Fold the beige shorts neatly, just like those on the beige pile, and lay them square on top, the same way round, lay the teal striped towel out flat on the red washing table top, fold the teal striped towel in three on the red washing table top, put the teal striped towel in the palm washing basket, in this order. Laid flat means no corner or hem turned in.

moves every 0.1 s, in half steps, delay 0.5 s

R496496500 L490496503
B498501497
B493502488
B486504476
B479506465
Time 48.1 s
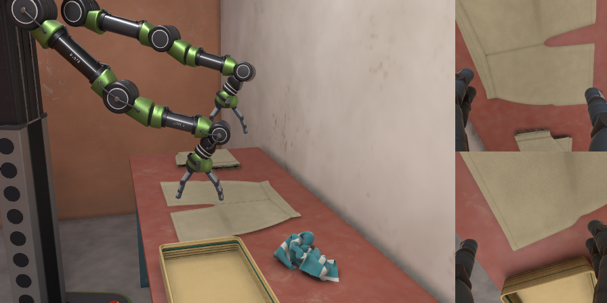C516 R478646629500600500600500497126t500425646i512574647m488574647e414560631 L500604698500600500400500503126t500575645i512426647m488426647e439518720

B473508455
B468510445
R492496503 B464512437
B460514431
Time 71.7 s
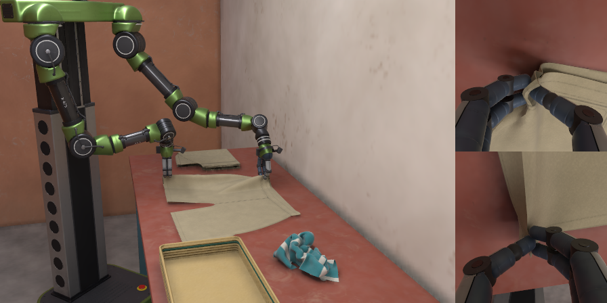C516 R433666747500600500513500401000t500497642i512506645m488507644e356618697 L542670749500600500533500406000t500507642i512491645m488491645e452598776

R505452459500502500500 L497484490
R505454459 L497484490500502500500
R505454459 L497484490500504500500
R503454459498502500500 L497484490
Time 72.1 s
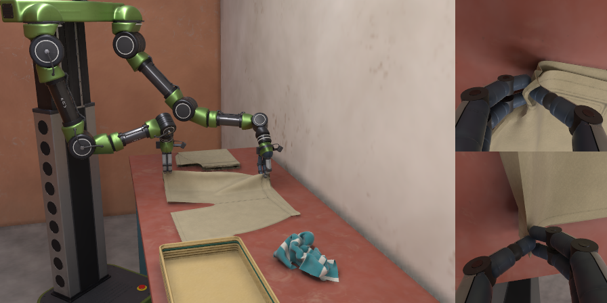C516 R434660742500600500513500401000t500497642i512506645m488507644e356618696 L542668747500600500532500405000t500507642i512491645m488491645e452598775

R504458461 L497484490
R502460464498502500500 L497484492500502500500
R502464466500502500500 L497486492
R503466470500502500500 L497488494500502500500
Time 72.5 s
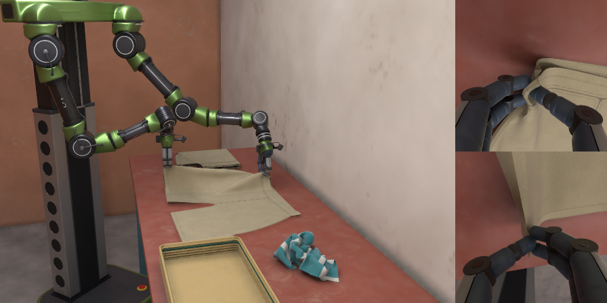C516 R436650734500600500512500401000t500497642i512506645m488507644e358618694 L542665745500600500530500405000t500507642i512491645m488491645e452598774

R501472474500502500500 L495490494500502500500
R500478480 L496490496
R498486486
L498494498
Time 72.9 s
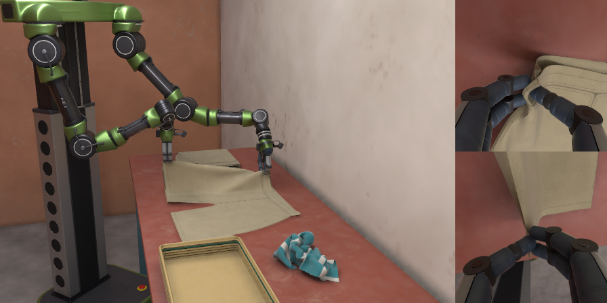C516 R437643727500600500511500401000t500497642i512506645m488507644e360618693 L542663744500600500529500404000t500507642i512491645m488492645e452598774

hold
hold
hold
hold
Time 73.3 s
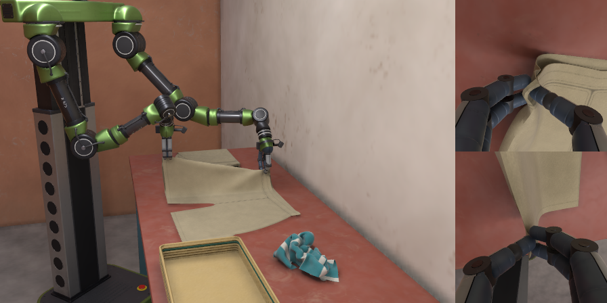C516 R438638723500600500510500400000t500497642i512506645m488507644e361617692 L542661743500600500528500404000t500507642i512491645m488492645e452598774

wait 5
B503497501
B508491503
B514483506
B520475509
B526469511
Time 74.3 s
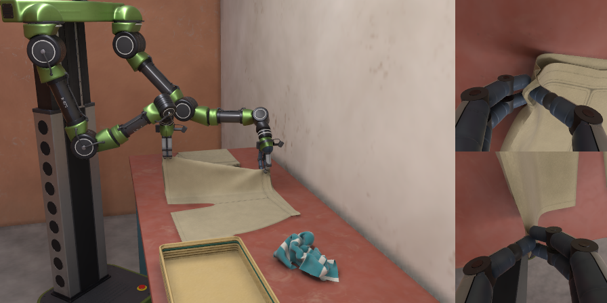C516 R438638723500600500510500400000t500497642i512506645m488507644e361617692 L542661743500600500528500404000t500507642i512491645m488492645e452598773

B531463513
Ri500487494 B535458515
B539454516
B541451517
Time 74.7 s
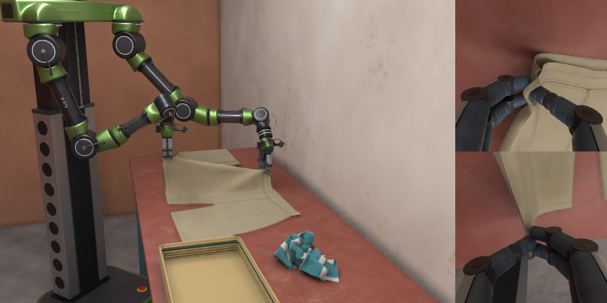C516 R439638718500600499511499401000t500497642i512506645m488507644e364617684 L543661739500600500529500404000t500507642i512491645m488492645e453598766

B543449518
B544449518
B543449518
B541451518
